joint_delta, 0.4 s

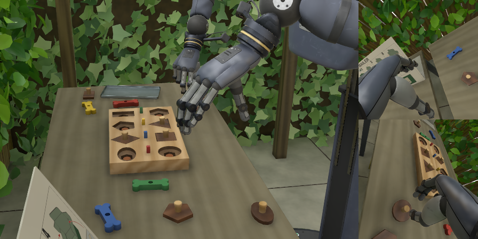R joints -19 111 -33 128 66 4 1, 328 -334 72, 6 2 -100, 67 74 5, 27, tips 15 26 124, 24 68 125, 6 69 125, -10 40 66, -22 39 59. L joints 80 64 -69 104 68 -72 36, 580 309 272, 0 0 -100, -100 9 0, 96, tips 15 12 123, 21 -106 124, 4 -106 125, -13 -107 122, -28 -104 102. Torso joints 721. Base. Camera 933 959 594, -37 -84 -40, -92 40 1

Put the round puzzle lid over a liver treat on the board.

R445516527487481533508499t500500500i500500500m500500500r500500500l500500500 L500500500499501501499500 B500500500
